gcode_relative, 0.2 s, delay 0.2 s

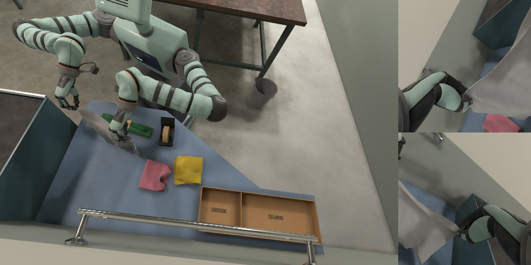R 540 -5 266, 13 14 -98, 99 0 13, 0, tips 13 36 104, 17 48 105, 3 47 105. L 541 220 260, 14 21 -97, -99 0 -14, 0, tips 13 -35 103, 17 -45 105, 4 -43 104. Base. Camera 674 526 875, -43 -13 -90, -49 86 11

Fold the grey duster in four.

T1 G91 G1 X0.5 Y0.1 Z0.3
T2 G91 G1 X0.0 Y0.0 Z0.0 A0.0 B0.0 C0.0 S0.1
